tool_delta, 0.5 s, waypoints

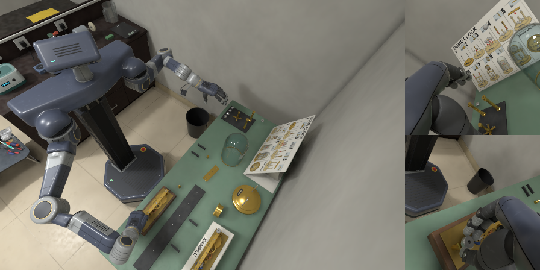R -230 1016 149, 0 100 0, 4 0 100, 16, tips 15 31 125, 23 62 125, 6 62 125, -10 40 66, -21 39 60. L 125 850 748, 40 91 -4, -85 39 36, 96, tips 15 12 123, 21 -106 124, 4 -106 125, -13 -107 122, -28 -104 102. Base. Camera 1108, 6 85 53, 100 -7 0

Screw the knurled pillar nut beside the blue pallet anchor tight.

R500500501500501587484t501514495i499495498m500496498r500500495l501501496 L500500500 B500500500
